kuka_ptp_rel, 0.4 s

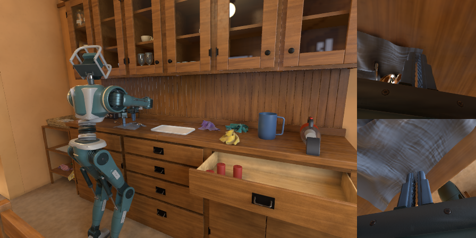R joints 79 1 -90 95 -101 90 123, 353 89 215, 0 0 -100, -49 -87 0, 6. L joints 91 30 -103 69 95 -78 -51, 571 200 216, 1 0 -100, 100 1 1, 6. Torso joints 435. Base. Camera -770 -1289 599, 80 56 -20, 57 -82 -3

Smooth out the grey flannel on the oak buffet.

R: PTP_REL {A1 1.88, A2 1.58, A3 1.94, A4 1.24, A5 1.64, A6 1.93, A7 2.32}
R: GRIP(7.9)
L: PTP_REL {A1 1.90, A2 2.18, A3 0.95, A4 4.97, A5 -0.12, A6 -1.92, A7 0.72}
L: GRIP(8.1)
